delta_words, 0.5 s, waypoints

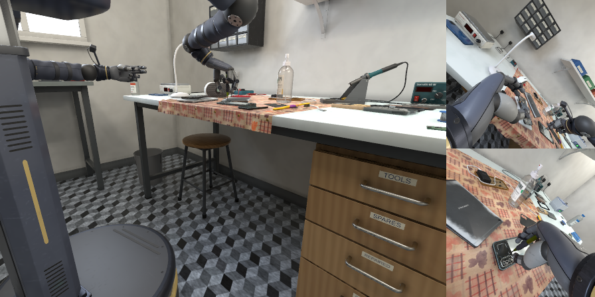R 15 40 961, 16 99 2, 99 -16 -1, 22, tips 15 29 124, 24 66 125, 6 66 125, -10 40 66, -21 39 60. L -383 -48 1110, 97 0 -24, -24 0 -97, 35, tips 15 -22 124, 24 -72 125, 6 -72 125, -10 -40 66, -22 -39 59. Base. Camera 856, 0 29 96, 100 0 0

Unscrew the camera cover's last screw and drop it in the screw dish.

R left 1 down 5 tipaway 0 close 9t500504500i500493500m500496500r500500500l500500500 L right 1 tipaway 0 close 1t500500500i500500500m500500500r500500500l500500499 B500500500
